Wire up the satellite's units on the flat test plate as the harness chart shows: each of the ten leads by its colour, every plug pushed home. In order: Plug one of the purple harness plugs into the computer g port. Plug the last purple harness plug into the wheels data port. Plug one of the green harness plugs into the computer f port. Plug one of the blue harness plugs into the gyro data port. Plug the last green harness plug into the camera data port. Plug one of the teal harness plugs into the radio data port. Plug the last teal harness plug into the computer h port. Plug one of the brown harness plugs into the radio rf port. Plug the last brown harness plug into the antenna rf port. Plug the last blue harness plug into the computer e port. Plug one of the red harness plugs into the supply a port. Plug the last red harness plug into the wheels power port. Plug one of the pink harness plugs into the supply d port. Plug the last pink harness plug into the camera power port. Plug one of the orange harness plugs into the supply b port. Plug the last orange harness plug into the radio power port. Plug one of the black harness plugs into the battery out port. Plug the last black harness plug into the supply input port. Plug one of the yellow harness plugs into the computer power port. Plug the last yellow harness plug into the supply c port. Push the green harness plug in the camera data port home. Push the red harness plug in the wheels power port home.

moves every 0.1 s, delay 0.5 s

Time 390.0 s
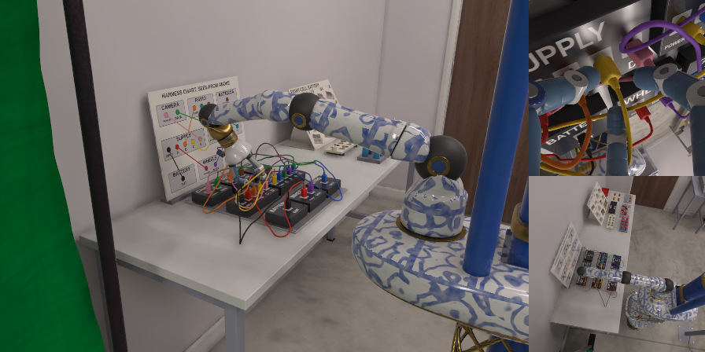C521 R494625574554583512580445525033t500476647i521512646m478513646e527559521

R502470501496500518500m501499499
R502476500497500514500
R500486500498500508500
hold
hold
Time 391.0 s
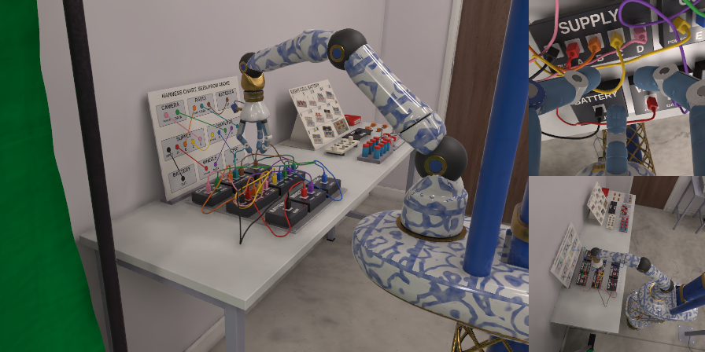C521 R494599574506600502596494528031t500476647i521512646m479512646e549521519

hold
R493497502500497501500
R485493505500493502500
R478495507500487503500
R473498508500483505500
R471500509500480506500
R470501509501477506500
R472503509503476507500
R473505509503475507500
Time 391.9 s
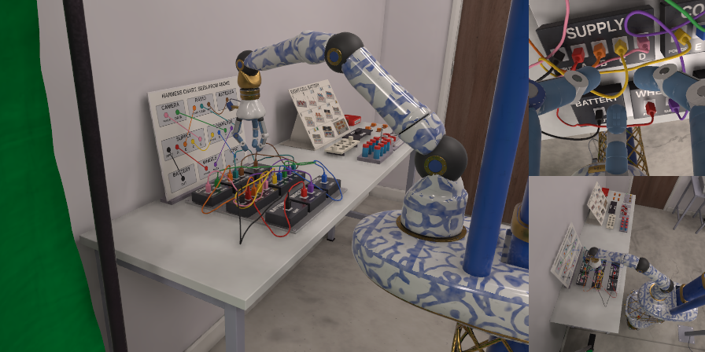C521 R491598575504600502594495533031t500476647i521512646m479512646e548523520

R475510507503475507500
R477516507504476507500
R481521506505477506500
R486526505505478506500
R490529503505481506500
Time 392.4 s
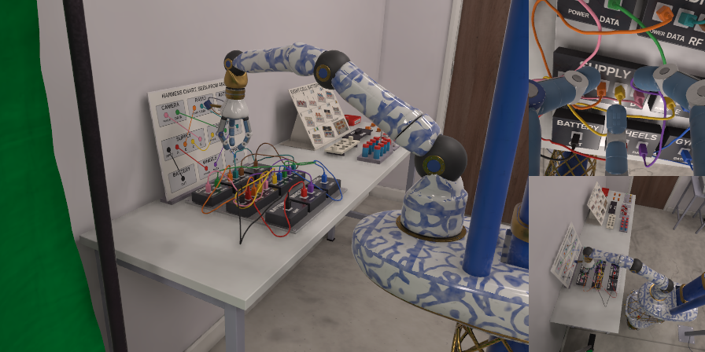C521 R475598580494600503575503567031t500476647i521512646m479512646e543534527

R495528502504485505500
R498523501503490503500
R500519501502495501500
R501511500
hold
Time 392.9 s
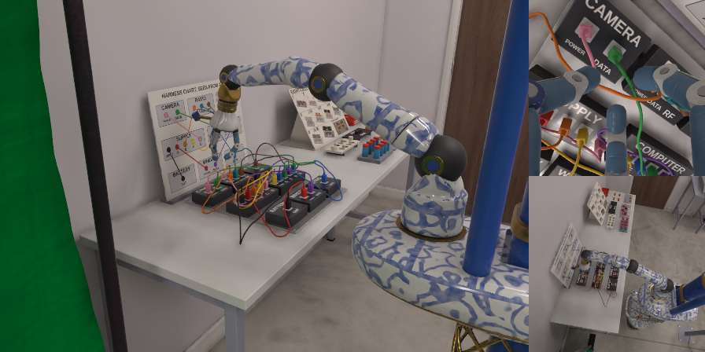C521 R463610583480598504534503594031t500476647i521512646m479512646e540542531

hold
hold
Rt500499500
hold
R500504500
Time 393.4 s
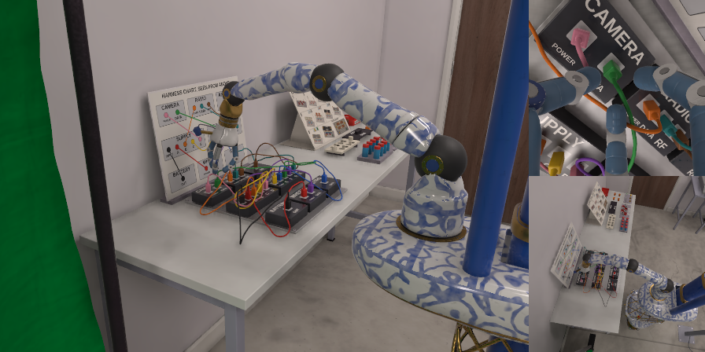C521 R462619583476597505522500598031t500477647i521512646m479511646e541543532

R500508500
R500510500
R500511499
R500511499
R500510500
R501506500
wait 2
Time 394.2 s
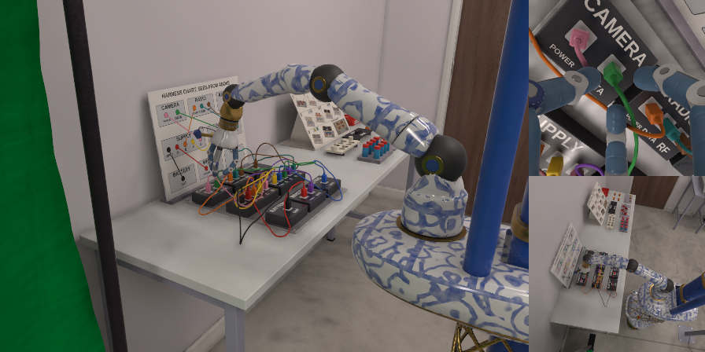C521 R462621583476597505522500598031t500477646i521512646m479511646e541543533

Rt500498501m500500501
Rt500501500i498499500m502499500
Rt500504500i496498500m504498500
Rt500505500m505497500
Rt500504500i496498500
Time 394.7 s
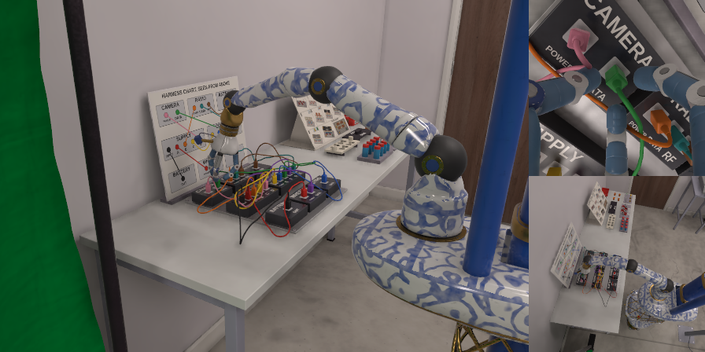C521 R463626583476597505522500598031t500477646i521512646m479512646e541544533

Rt500505500i496497500m504498500
Rt500505500i496497500m505497500
Rt500505500i496497500
Rt500505500i496498500m505497500
Rt500504500i496498500
Rt500503499i495498498m505497498
Rt500508496i489494494m511493493
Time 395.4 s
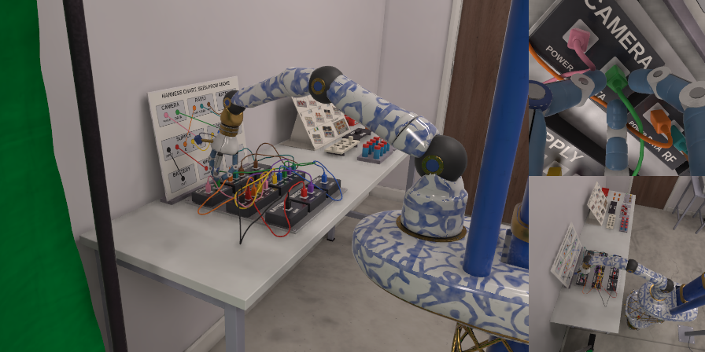C521 R462626583476597505522500598020t500482646i516509646m485509647e541544533

Rt500505498i493496497m508495496
Rt500504498i494496497m506497497
Rt500505498i493496496m506497497
Rt500506497i491495495m508496496
Rt500507497i490494494m509495495
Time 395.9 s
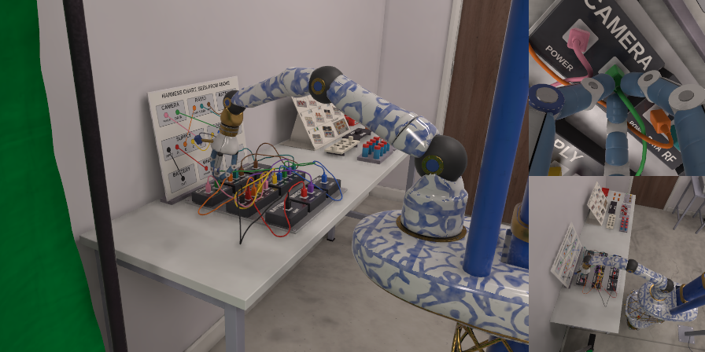C521 R463626583476597505522500598007t500489646i510506646m490506647e541544533

R499500500t500507496i489494493m510494494
Ri489494494
Rt500506497i490494495m508495495
Ri491495495
R499501500
R499504500t500505497i492495495m507496496
R500506500
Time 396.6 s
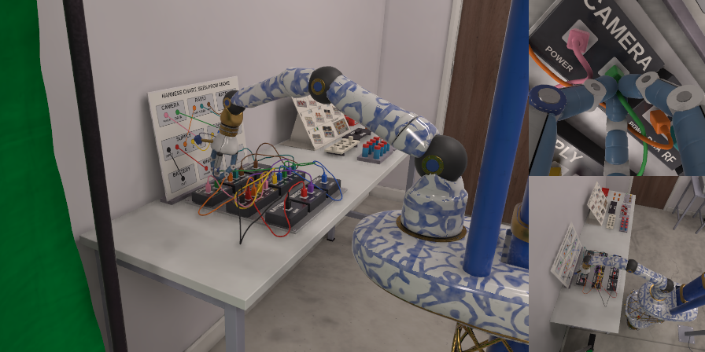C521 R462626583476597505522500598001t500492645i509505646m494503645e540544533

R500508500t500506497i491495495m508496495
R500509500t500509496i488493493m511494494
Rt500512494i483491490m515492490
Rt500513493i482490488m516491489
Ri483491489m515492490
Rt500511494i484491490m514492491
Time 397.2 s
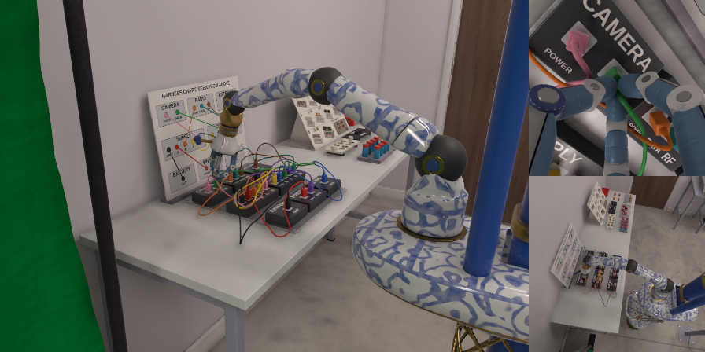C521 R462626583476597506522500598001t500491645i509505646m494503645e540545533

Rm513493491
R500504500t500505497i490495494m507496495
R500502500t500493500i502502499m495503500
R500502500t500486501i510507501m486508502
R500501500t500485502i512507502m485509503
Rt500488502i510506502m485509503
R500499500t500492501m488508502
R500498500t500494501i501501500m492505501
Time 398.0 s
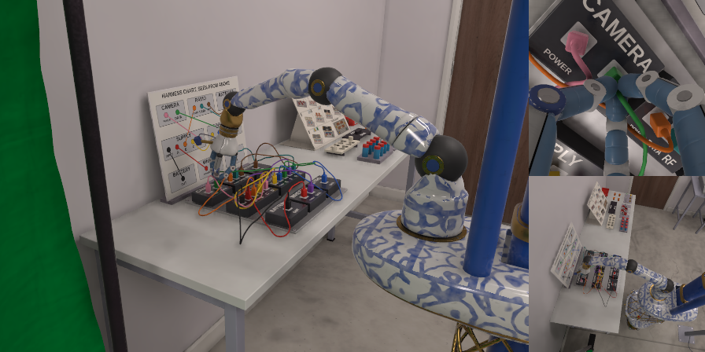C521 R462627583476597506522500598001t500491645i509505645m494503644e540545533

R500497500
R500494500
R500491500t500499500m500501500
R500487500m502500500
R501484500t500501500m503499500
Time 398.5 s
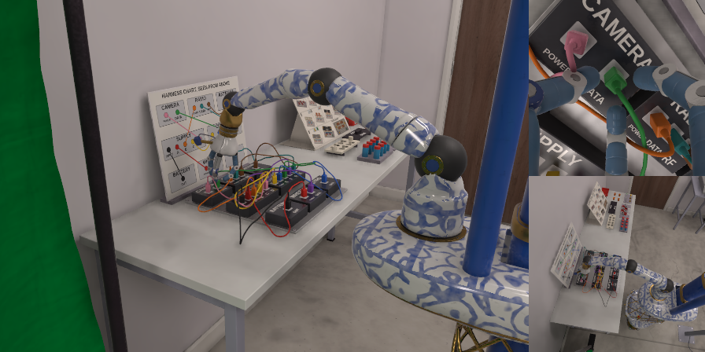C521 R462627584476597505522500598034t500475646i521512647m477513647e540545533

R502480499499500499500t500501500m504499500
R504477497499500497500t500502500m504498500
R505472496499500495500t500502500
R507467496499500494500t500502500
R508466496499500494500
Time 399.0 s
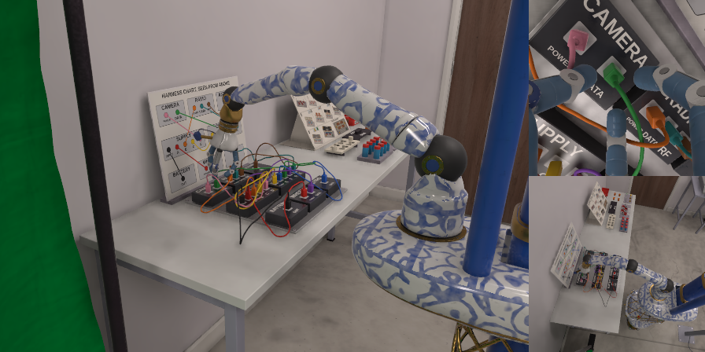C521 R462622584476597505522500598037t500473647i521512647m475514647e541544533

R507466496498500494500
R506471496498500494500
R506477496499500495500
R512484495499502497500
R521488495499505499500
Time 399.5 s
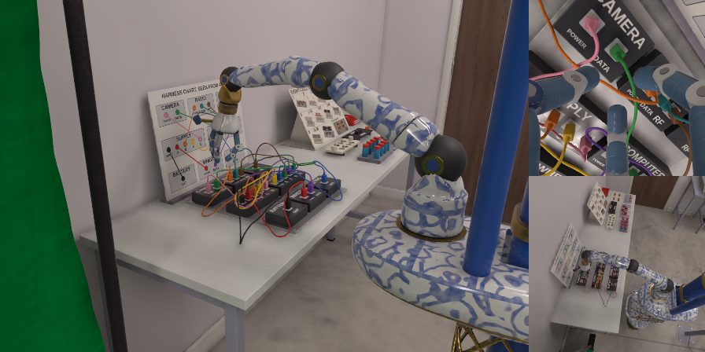C521 R465607582483598504522500598032t500476647i521512647m479513647e541541531

R534493493499510499500
R543498489498514499500
R549499487498518498500
R552499488497521498500
R552500488497523498500
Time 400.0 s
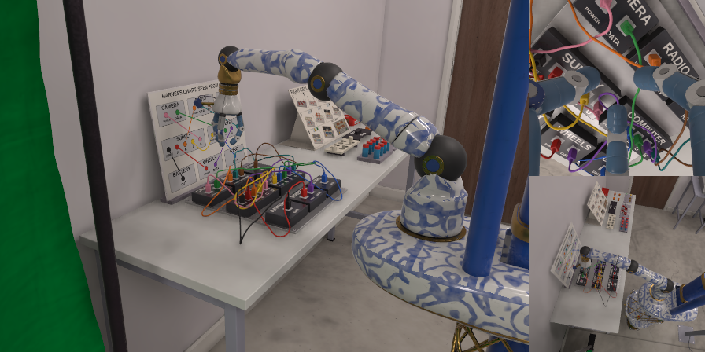C521 R470595580490599502524500597032t500476647i521512647m479512647e540542530

R551501488497524497500
R550504487497524497500
R549508488498524497500
R548515489498524497500
R544522490498523497500
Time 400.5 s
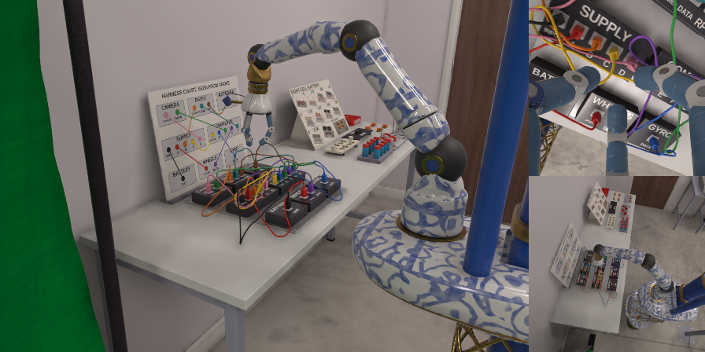C521 R495594574492600502553503585032t500476647i521512647m479512647e557516520

R535528492499519497500
R525532494499515497500
R515532496499512498500e496503508
R508530498500509499500e494505510
R503525499500505499500
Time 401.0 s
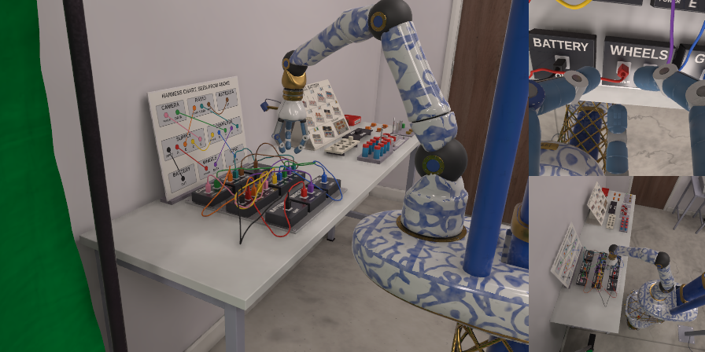C521 R521599567496600501585503553032t500476647i520512647m479512647e571504510

R501519499
R500511500
hold
hold
hold
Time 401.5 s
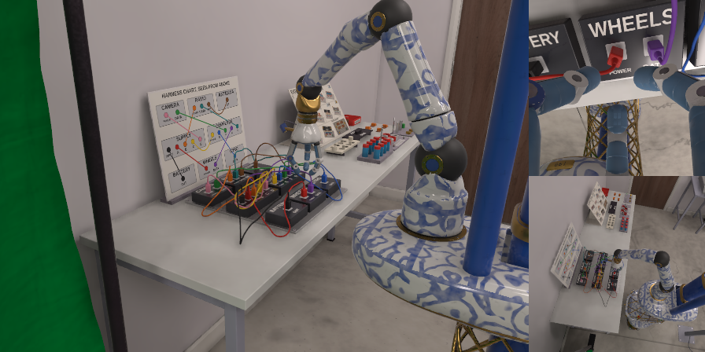C521 R532614565499600500595501532032t500476647i520512647m479512647e571504511

hold
R500504500500501500500
R500508499
R500510499
R500510499
R499510500
R499509500
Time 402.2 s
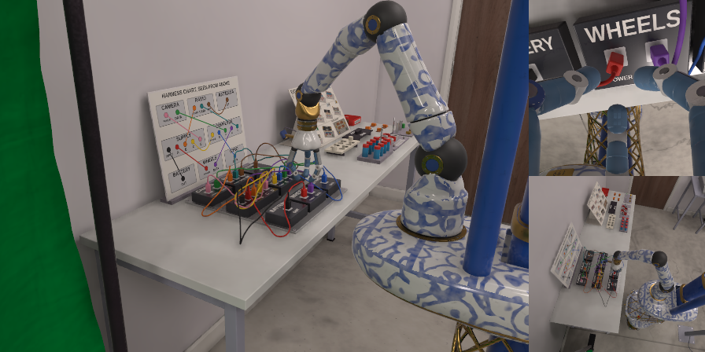C521 R532619565500600500595500530032t500476647i520512647m479512647e569506513

R500506499
hold
hold
hold
Rt500505500i496497500m505497500
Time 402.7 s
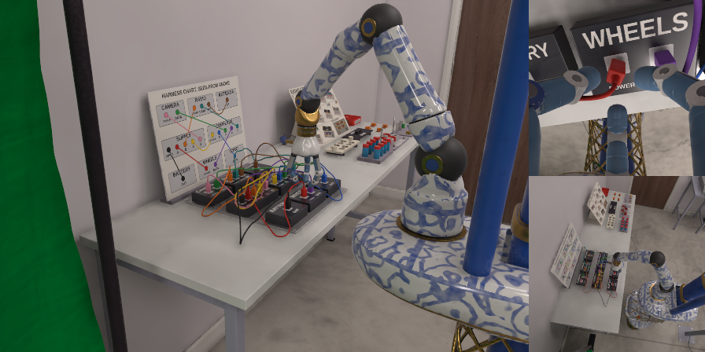C521 R532624565500600500596500529032t500476647i520512647m479512647e567508515

hold
Rt500505500i496497500m505497500
Rt500505500i495497500m505496500
Rt500505500i495498500m505497500
Rt500505500i495497500m506497499
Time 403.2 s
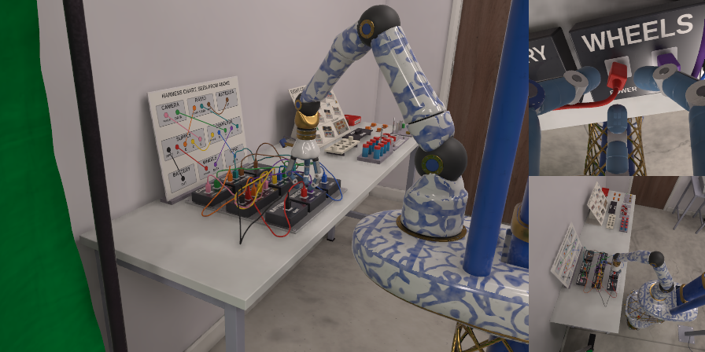C521 R532626564500600500596500530032t500476647i520512647m479512647e566508516

Rt500505500i495497500m505497499
Rt500503499i495497498m505497498
Rt500513493i484491490m517490490
Rt500504498i495497497m504497497
Rt500507497i491495495m508495495
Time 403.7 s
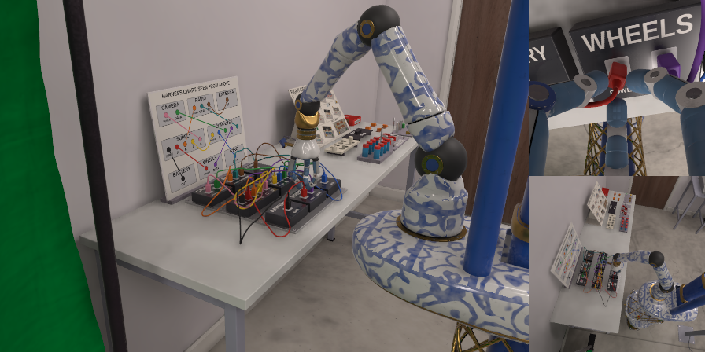C521 R532626564500600500596500530016t500484647i514508647m486508647e566508516

Rt500504499i495498498m504498498
hold
hold
R501500501i495497497m505497497
hold
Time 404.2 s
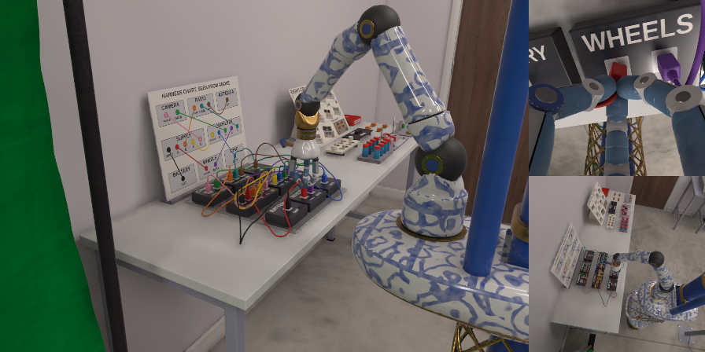C521 R532626564500600500596500530002t500490645i507504645m493504645e566508516

hold
R500501500
R500502500
R500504500
R500506500t500504498
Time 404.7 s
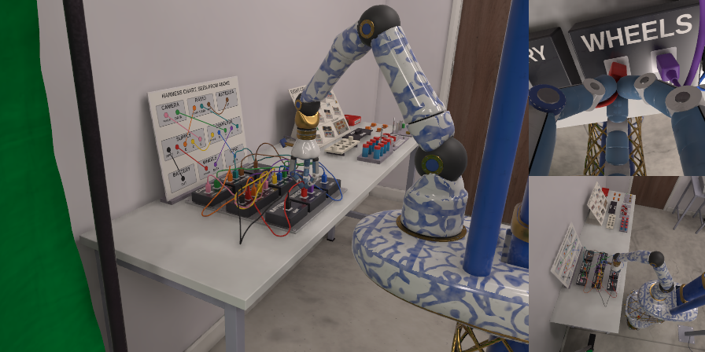C521 R532626565500600500596500530002t500491646i507505645m493505645e566508516

R500508500t500505498i493496497m506496497
Rt500506497i492495496m507495496
R501506500i491494495m508494495
Rt500507497i490494495m509494495
R500506500t500508496i489493494m510493494
Rt500509495i488493493m511493493
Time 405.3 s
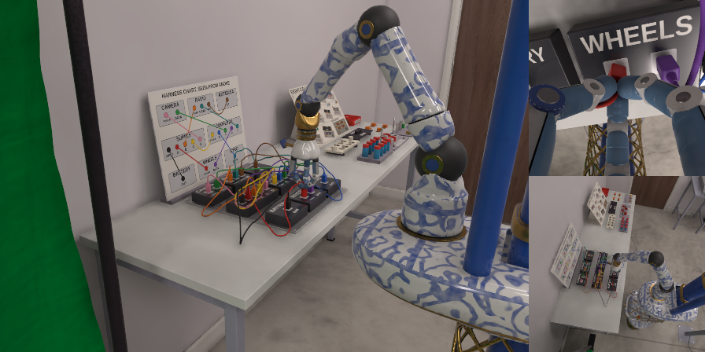C521 R532626565500600500596500529001t500491645i507505645m493505645e566508516

R500505500t500507496i491494494m509494494
R500503500t500498499i499499498m500499498
R500501500t500489501i510505501m490505501
Rt500486502i513507502m487507502
R500500500t500487502i513507503m487508503
Rt500494501i507504502m493504502
R500498500
R500497500
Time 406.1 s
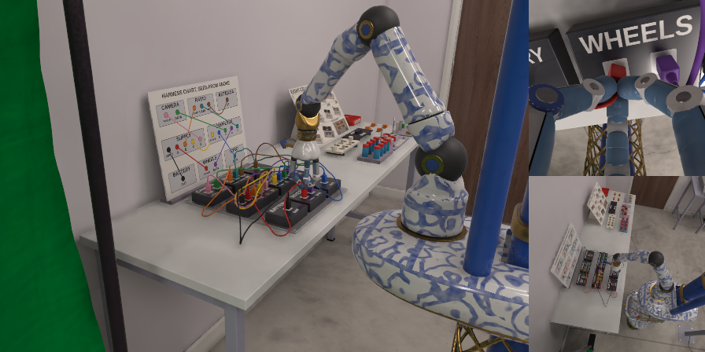C521 R532627565500600500596500529001t500491645i507505645m493505645e566509516

R500495500
R500493500
R500490500
R500486500
R501482500
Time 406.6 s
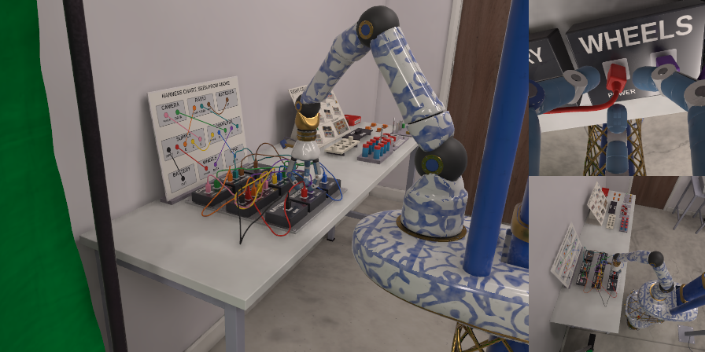C521 R532627565500600500596500529031t500476647i520511647m480512647e566509516

R500479500
R500475500
R500469500
R501467500
R500466500
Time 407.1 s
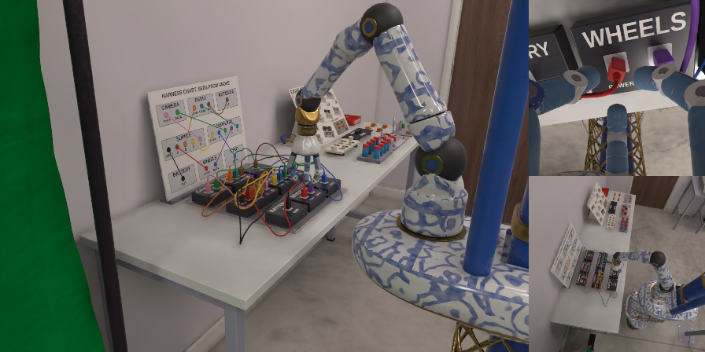C521 R532623565500600500596500530031t500476647i520512647m479512647e568507514

R500468500
R500473500
R504479497
R512483493
R522489487
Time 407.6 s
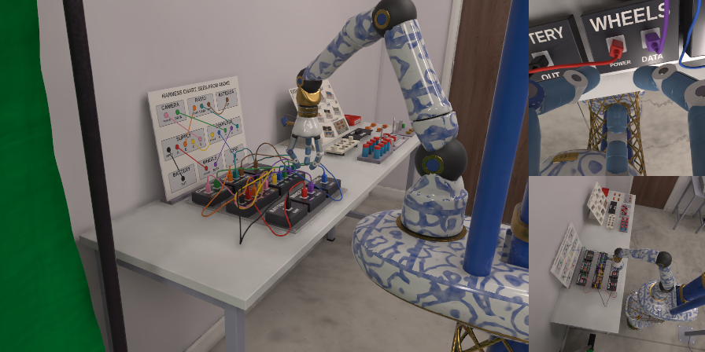C521 R532609565500600500596500530032t500476647i520512647m479512647e574503509

R530495482
R531501481
R527504483
R519505488
hold
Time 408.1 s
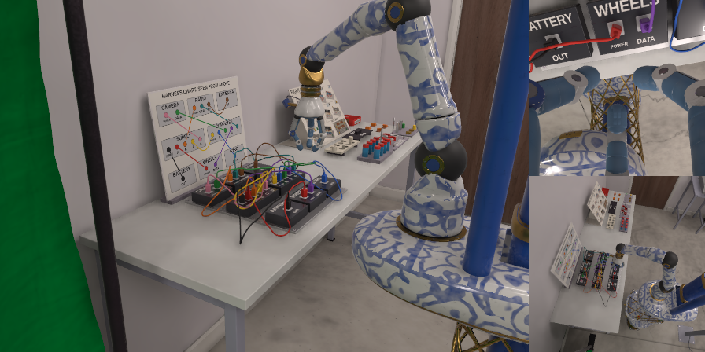C521 R533594564500600500596500530032t500476647i520512647m479512647e580499504

hold
R500500500
hold
hold
hold
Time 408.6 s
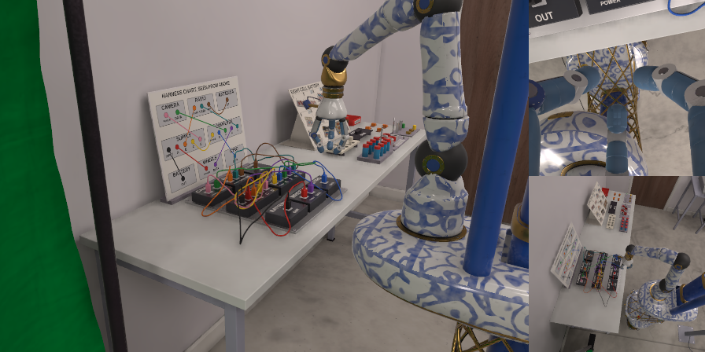C521 R548594555499600500596501530032t500476647i520512647m479512647e592496495

hold
hold
hold
hold
hold
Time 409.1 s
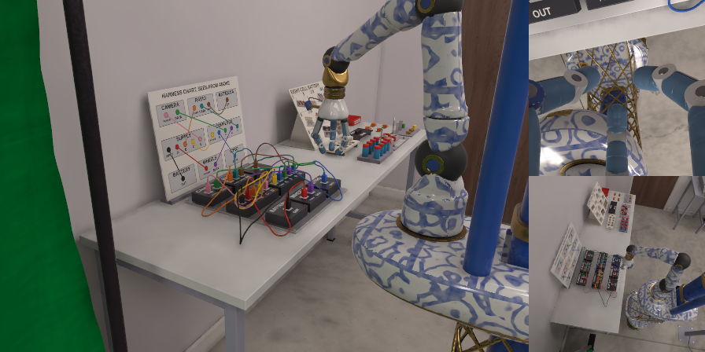C521 R549594554500600500596500530032t500476647i520512647m479512647e592496495

hold
hold
hold
hold
hold
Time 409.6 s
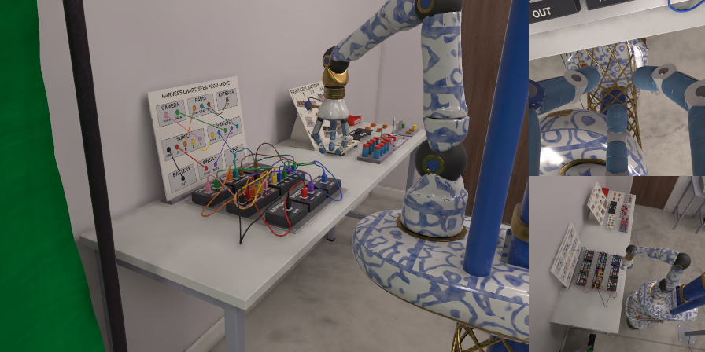C521 R549594554500600500596500530032t500476647i520512647m479512647e592496495

done
